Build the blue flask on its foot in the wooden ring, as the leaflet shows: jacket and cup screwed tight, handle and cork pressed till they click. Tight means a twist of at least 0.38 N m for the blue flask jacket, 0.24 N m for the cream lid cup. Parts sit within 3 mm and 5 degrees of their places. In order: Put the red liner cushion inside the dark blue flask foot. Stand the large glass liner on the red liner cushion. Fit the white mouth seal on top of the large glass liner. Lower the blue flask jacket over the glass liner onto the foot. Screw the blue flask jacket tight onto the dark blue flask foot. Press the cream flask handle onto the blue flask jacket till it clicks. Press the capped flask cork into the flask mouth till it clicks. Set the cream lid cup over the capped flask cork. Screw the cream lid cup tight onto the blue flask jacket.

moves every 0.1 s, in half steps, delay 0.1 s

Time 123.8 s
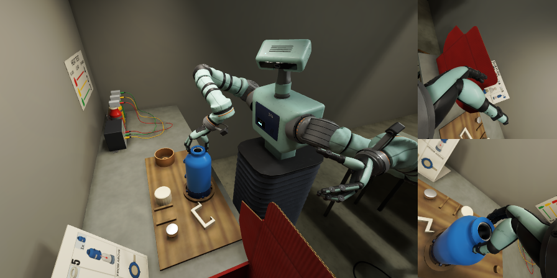C532 R488614405500600499401500514053t511506605i519572605m504571605e495554474 L561569325403492521522458588081t513510603i518411604m503411605e668600360

R503498501500574500500
R504496502502558499500
R502498503502546499500
R502496503500536500500t511544487
R504496502500528500500
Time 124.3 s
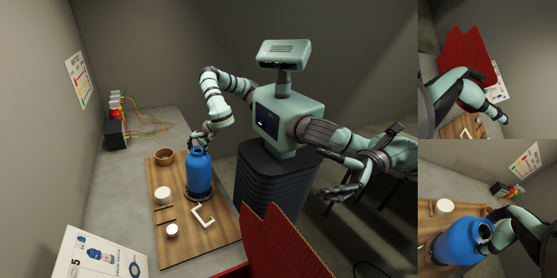C532 R488614405500600500421500561053t506506604i520571605m505571605e501554463 L561569325403492521522458588081t513510603i518411604m503411605e668600360

R504496502500526500500t515544487
R502496503500524500500
R501496502498524501500t517544487i496471494m498482496
R502496503498522501500
R504496502499516498500
